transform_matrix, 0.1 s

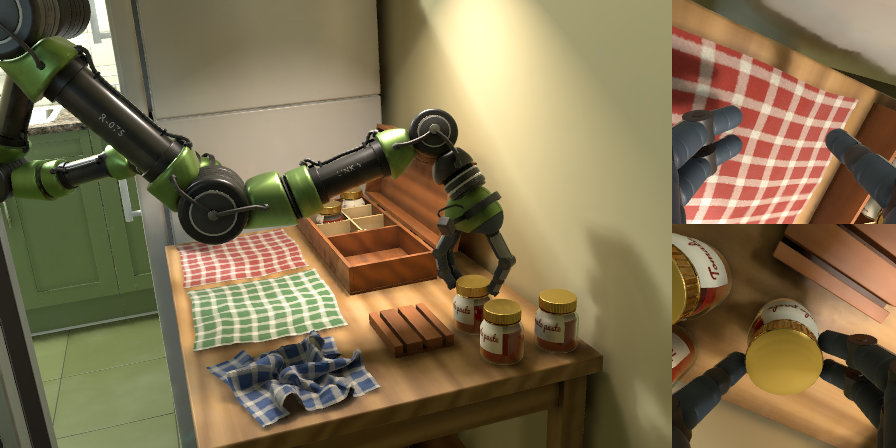R 696 -342 80, 0 0 -100, -60 80 0, 48, tips 0 -34 146, 12 32 146, -12 32 147. L 371 213 66, 39 13 -91, 86 31 41, 59, tips 0 39 145, 12 -37 147, -12 -37 147. Base. Camera 267 -1223 522, 22 92 -33, 96 -26 -7
right matrix: -0.800 -0.601 -0.003 0.696 -0.601 0.800 -0.001 -0.342 0.003 0.000 -1.000 0.080; gripper: 0.048; thumb: 0.000 -0.034 0.146; index: 0.012 0.032 0.146; middle: -0.012 0.032 0.147
left matrix: -0.336 0.859 0.387 0.371 0.942 0.308 0.133 0.213 -0.005 0.409 -0.913 0.066; gripper: 0.059; thumb: 0.000 0.039 0.145; index: 0.012 -0.037 0.147; middle: -0.012 -0.037 0.147
base: 0.000 0.000 0.000

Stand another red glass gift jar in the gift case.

right matrix: -0.800 -0.601 -0.003 0.695 -0.601 0.800 -0.001 -0.341 0.003 0.001 -1.000 0.080; gripper: 0.044; thumb: 0.000 -0.031 0.145; index: 0.012 0.030 0.146; middle: -0.012 0.027 0.147
left index: 0.012 -0.038 0.147; middle: -0.012 -0.038 0.147
